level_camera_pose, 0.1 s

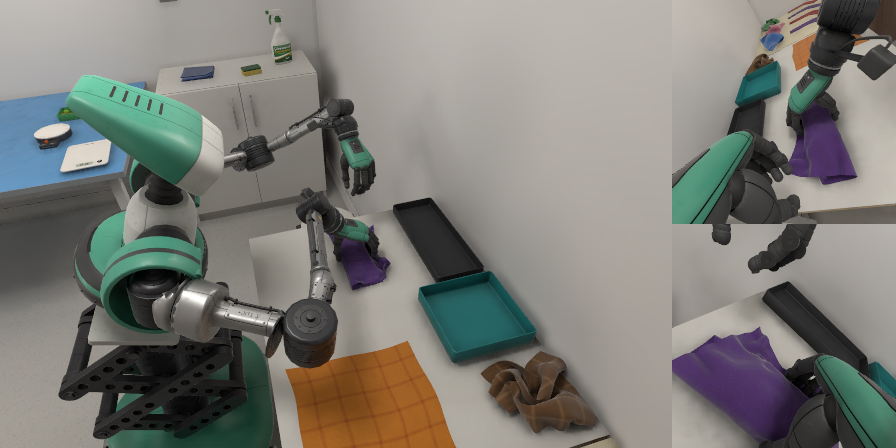R 6 785 853, 0 100 0, 92 0 39, 68, tips 16 4 125, 21 87 125, 4 87 125, -13 86 121, -28 84 109. L 6 682 1011, -13 99 -4, -55 -4 83, 23, tips 15 -28 124, 21 -66 125, 4 -66 125, -13 -67 121, -27 -69 110. Base. Camera 802, -3 63 78, 100 5 0
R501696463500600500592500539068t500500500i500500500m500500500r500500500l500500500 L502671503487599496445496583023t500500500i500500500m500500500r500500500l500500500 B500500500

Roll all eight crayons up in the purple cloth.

R501696463500600500592500539053t500515499i500491500m500496500r500497500
